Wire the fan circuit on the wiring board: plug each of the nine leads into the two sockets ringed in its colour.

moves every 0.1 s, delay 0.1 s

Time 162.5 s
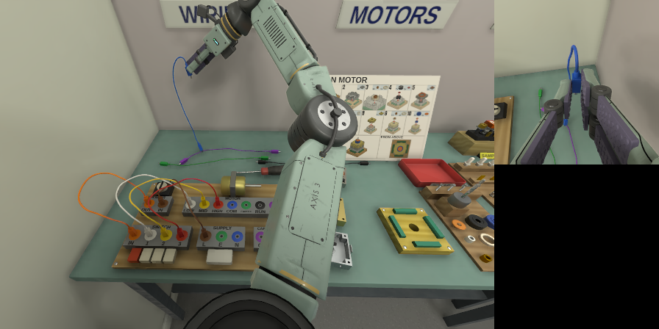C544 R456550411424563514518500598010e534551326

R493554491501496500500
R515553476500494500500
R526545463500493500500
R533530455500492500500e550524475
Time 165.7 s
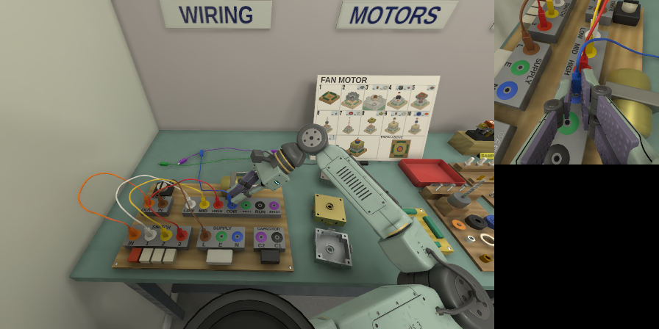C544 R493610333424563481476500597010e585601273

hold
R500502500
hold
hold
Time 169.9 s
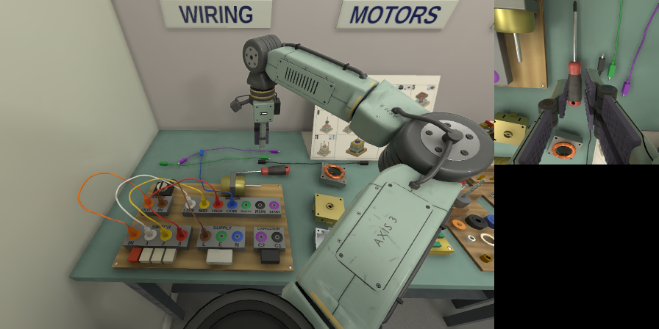C543 R512594375510600499498501600019e561546305

R504535532501506476500
R503533522500504482500
R502526515500502489500
R502515508501501495500
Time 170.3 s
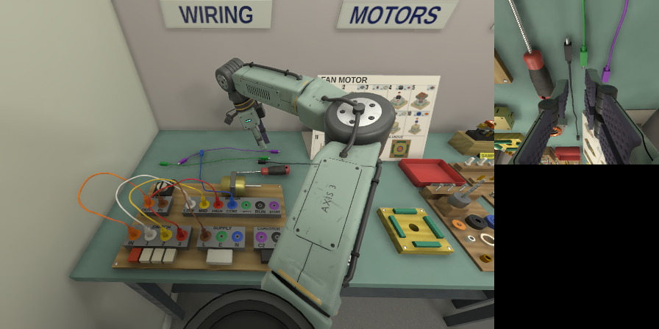C544 R514607389541591497507501600019e544547320

hold
hold
hold
R510505499500499500500
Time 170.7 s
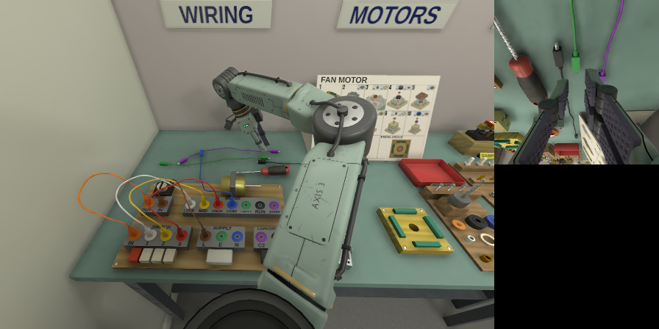C544 R514611391545589497508500600019e542549322

R519510499500497500500
R521513499e514502492
R515514499500498500500
R507516499
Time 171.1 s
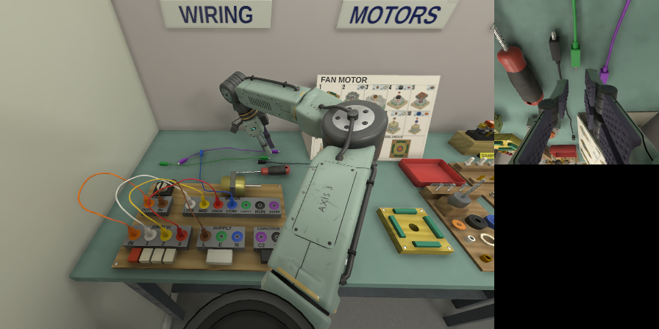C544 R520614391545589498505499600019e546550320

R503517499
R501513500
R499506501
R494502501
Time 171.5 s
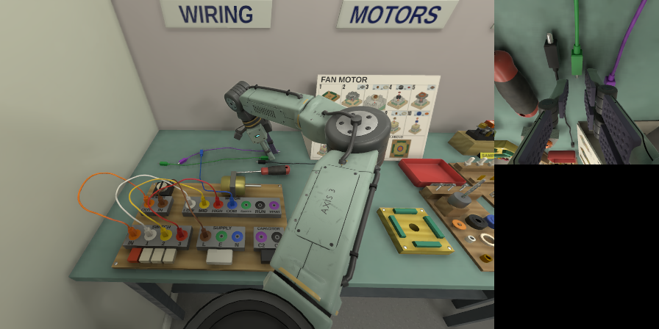C544 R522620390545589498504500600019e548553319

R490500500
R487500500
R487500501
R487500501e492498504
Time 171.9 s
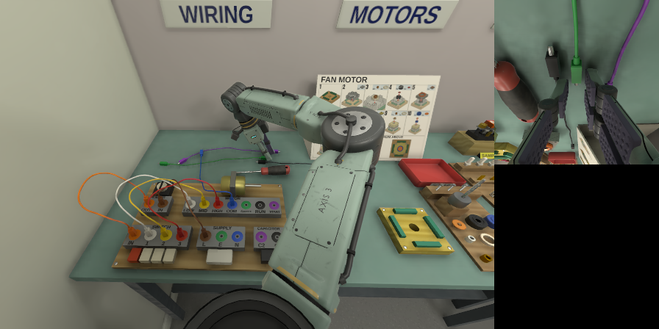C544 R519620391545589498504500600019e546554321

R488500500
R492501500
R497503500
hold
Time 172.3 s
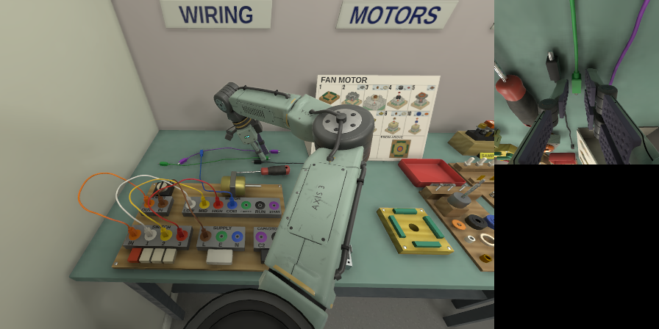C543 R514621391546589498504499600019e543554323

R501502500500500500481
hold
hold
hold
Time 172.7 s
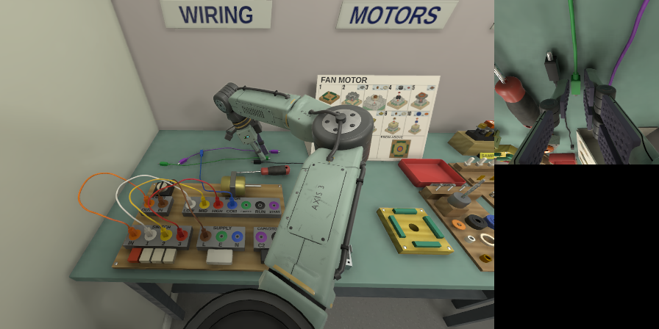C544 R514621391546589499504499600014e543554323

hold
hold
hold
hold
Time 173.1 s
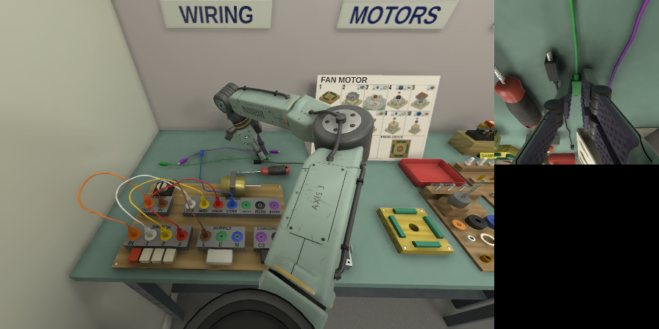C544 R514621391546589499504499600010e543554323

R506489500499500501500
R513475500499500503500
R522458501500500511500e520483481
R526449502501500518500e527483474
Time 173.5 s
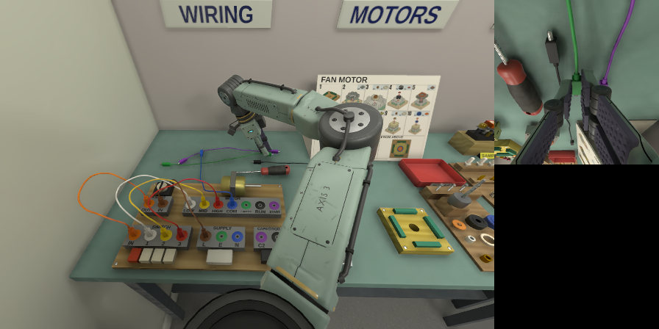C544 R517614391542591498504500600010e545552321

R523441503502500526500e529487473
R513440502501500530500e522494479
R498441502501500532500e514499487
R484444502502501533500e507502495
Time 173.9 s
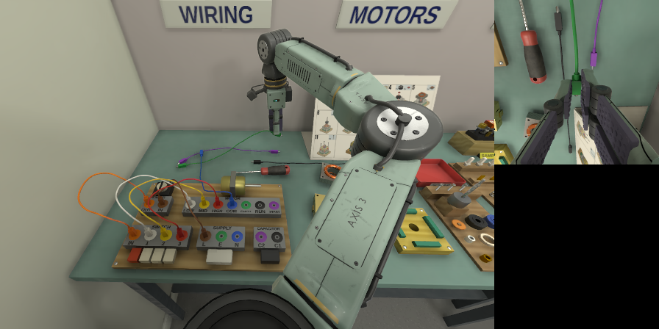C543 R525590392506600500505500600010e555546311

R472449502502502533500e504505499
R466453501502503533500e504508501
R462456501502505532500e506511500
R460457501503507532500e510516498
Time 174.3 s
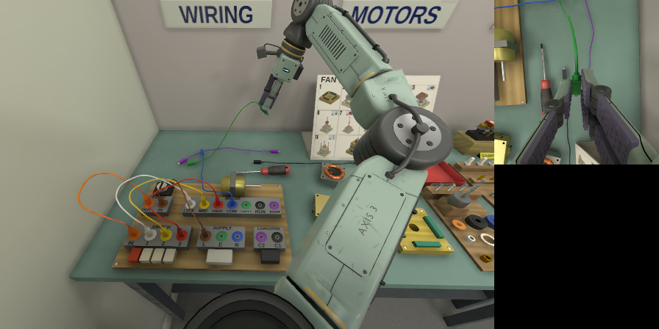C544 R514568393460592504508499600010e558548310

R458459500504507531500e513518496
R457467497504507529500e517522493
R466500492503503520500e521532491
R478535484501497511500e523542489
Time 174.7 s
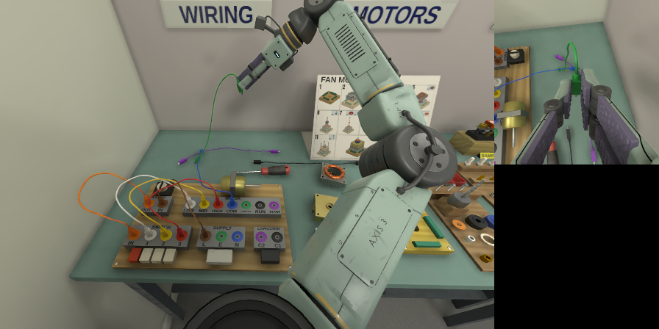C543 R497554392428568514518499598010e563554308

R491552473500493506500e525545484
R499550461499491502500e525540478
R503540448499490500500e525533471
R504530440500489500500e524528467
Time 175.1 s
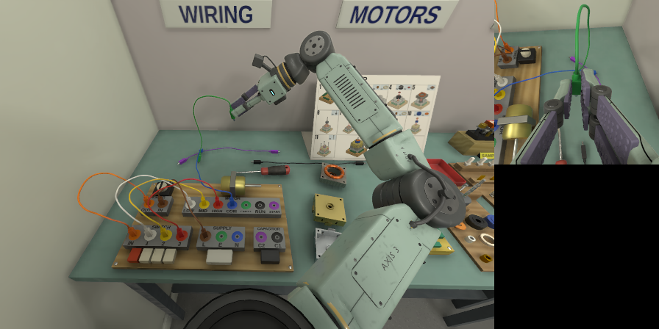C544 R494573379422563508509499600010e573571301

R505523437499489500500e522525466
R505520434499489499500
R505519435499489499500
R505519435499489500500e513523463
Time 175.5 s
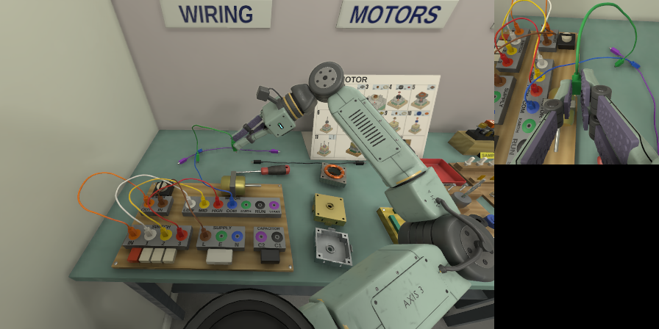C544 R496581353422563497495499600010e583582286

R506519434499489500500e511523462
R505519436499489499500e509523462
R502524436499489499500e506526462
R497528442499489500500e502527467
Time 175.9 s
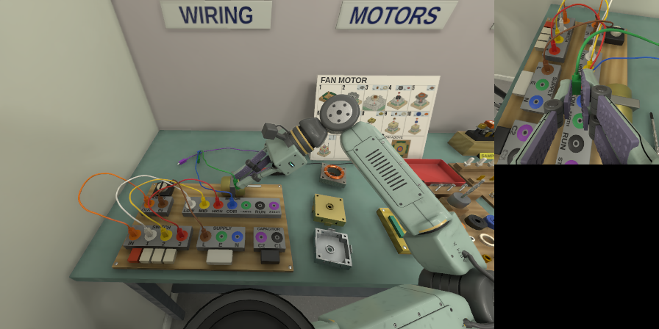C544 R498589326424563486481498598010e588592269

R485533458499491500500
R475536474499494499500
R472528486499496499500
R477516492
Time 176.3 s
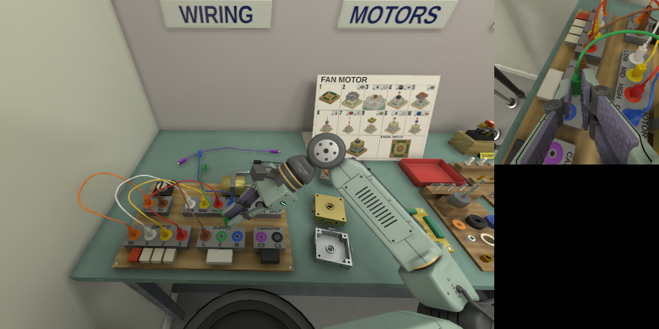C544 R491603311426563478471499596010e588603260

R486507495
hold
hold
hold
